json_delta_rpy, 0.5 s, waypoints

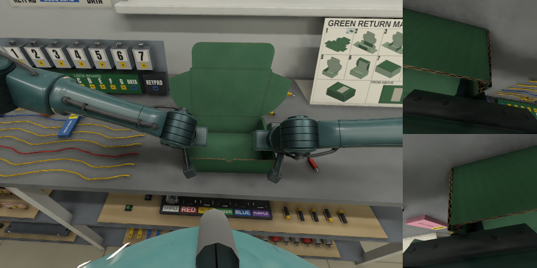R 486 -159 27, 60 2 -80, -3 100 0, 9. L 482 67 32, 60 2 -80, -1 100 1, 9. Base. Head 3 46. Camera 110 5 444, 70 4 -71, 6 -100 0

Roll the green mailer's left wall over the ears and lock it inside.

{"right": {"position": {"x": 0.9, "y": -2.8, "z": -3.4}, "rotation": {"roll": -0.2, "pitch": -0.4, "yaw": 0.1}, "grip": 0.00}, "left": {"position": {"x": -0.5, "y": 0.4, "z": -21.8}, "rotation": {"roll": -0.3, "pitch": 0.3, "yaw": -0.8}, "grip": 0.07}}
